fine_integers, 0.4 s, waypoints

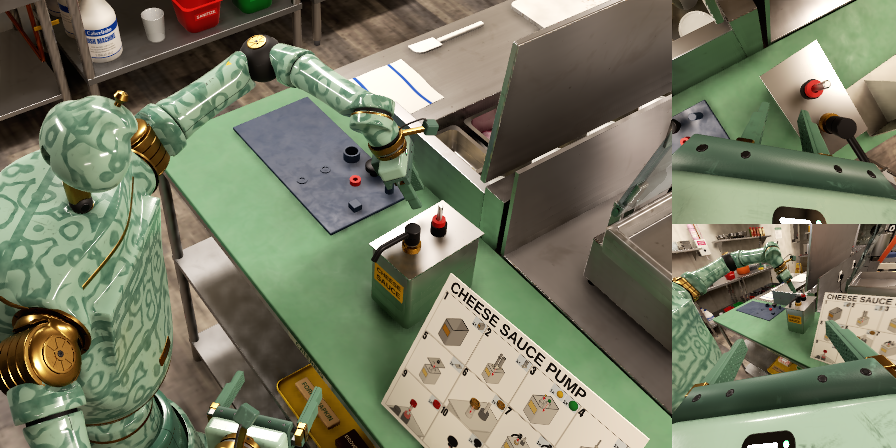R 436 -249 351, 17 97 -19, 98 -16 11, 110. L 591 318 221, 43 1 -90, 2 -100 0, 41. Base. Camera 641 -960 1450, -11 69 -72, 99 15 -1
43601,-24887,35109,-14396,-13434,-12999,11000,59128,31844,22147,-30582,-379,-6959,4115,0,0,0

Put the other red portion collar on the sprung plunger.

43629,-24870,35095,-14403,-13438,-13001,11000,50785,42151,15586,-29613,-4087,-7057,4115,-6,-6,-2
